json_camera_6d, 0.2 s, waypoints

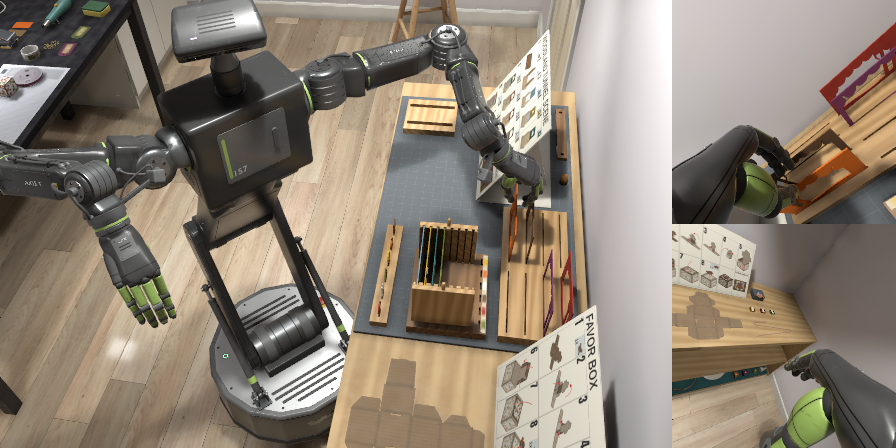R -319 120 1205, 7 67 74, 54 60 -59, 96, tips 15 -12 123, 21 106 124, 4 106 125, -13 107 122, -28 104 102. L 426 -58 1590, 9 60 79, -98 -10 19, 16, tips 15 -31 125, 24 -63 125, 6 -62 125, -10 -40 66, -22 -39 60. Base. Camera 1332, -7 -67 -74
{"right": {"position": [-0.319, 0.120, 1.205], "rotation": [0.839, -0.441, 0.320, 0.540, 0.598, -0.592], "gripper": 0.096, "thumb": [0.015, -0.012, 0.123], "index": [0.021, 0.106, 0.124], "middle": [0.004, 0.106, 0.125], "ring": [-0.013, 0.107, 0.122], "little": [-0.028, 0.104, 0.102]}, "left": {"position": [0.426, -0.058, 1.590], "rotation": [-0.194, 0.793, -0.577, -0.977, -0.102, 0.189], "gripper": 0.016, "thumb": [0.015, -0.031, 0.125], "index": [0.024, -0.063, 0.125], "middle": [0.006, -0.062, 0.125], "ring": [-0.010, -0.040, 0.066], "little": [-0.022, -0.039, 0.060]}, "base": [0.000, 0.000, 0.000]}

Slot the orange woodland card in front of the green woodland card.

{"right": {"position": [-0.319, 0.120, 1.205], "rotation": [0.839, -0.441, 0.320, 0.540, 0.598, -0.592], "gripper": 0.096, "thumb": [0.015, -0.012, 0.123], "index": [0.021, 0.106, 0.124], "middle": [0.004, 0.106, 0.125], "ring": [-0.013, 0.107, 0.122], "little": [-0.028, 0.104, 0.102]}, "left": {"position": [0.427, -0.050, 1.599], "rotation": [-0.190, 0.796, -0.575, -0.977, -0.097, 0.188], "gripper": 0.016, "thumb": [0.015, -0.032, 0.125], "index": [0.024, -0.063, 0.126], "middle": [0.006, -0.062, 0.125], "ring": [-0.010, -0.040, 0.066], "little": [-0.021, -0.039, 0.060]}, "base": [0.000, 0.000, 0.000]}
